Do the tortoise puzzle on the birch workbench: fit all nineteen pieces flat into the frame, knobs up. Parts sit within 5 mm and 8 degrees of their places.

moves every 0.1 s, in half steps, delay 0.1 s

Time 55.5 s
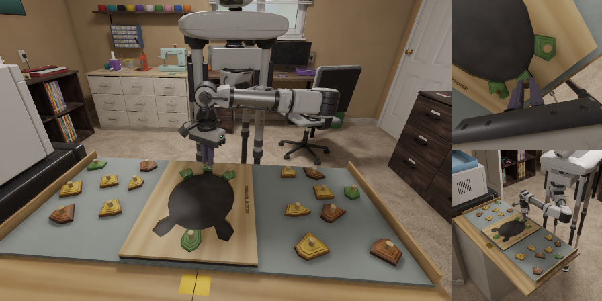C529 R486600408500600501418499558013e576549417

R500512500
R500512500
R500510504
R501506509
R501504509
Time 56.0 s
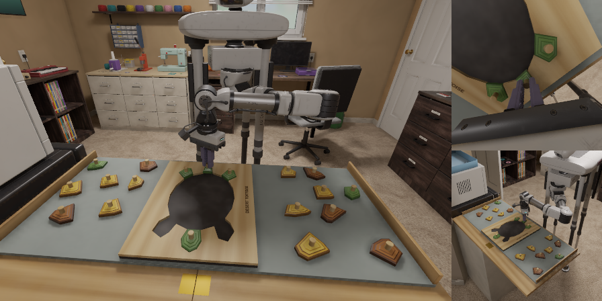C529 R486603409500600501418499558013e576550417

R502504506
R501506502500500500516
hold
hold
hold
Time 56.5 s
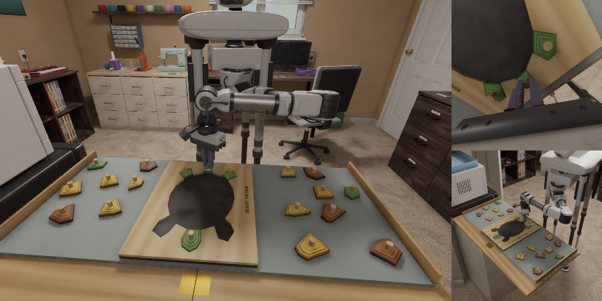C529 R487604410500600501418499558024e577550417

hold
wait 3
R498490501
R498478501
R494462502
R482454502502502499500
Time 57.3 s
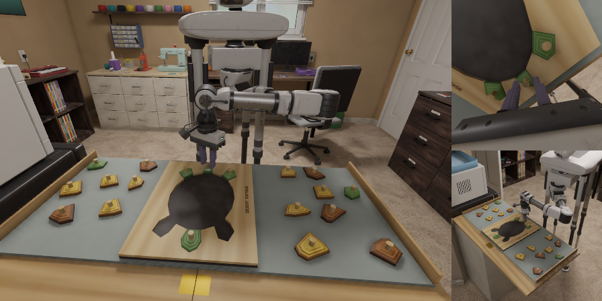C529 R486601410500600501418499558029e576548417

R460462504502504499500
R435480506500506500500
R405492508498508501500
R383498510500510500500
R367500511500510500500
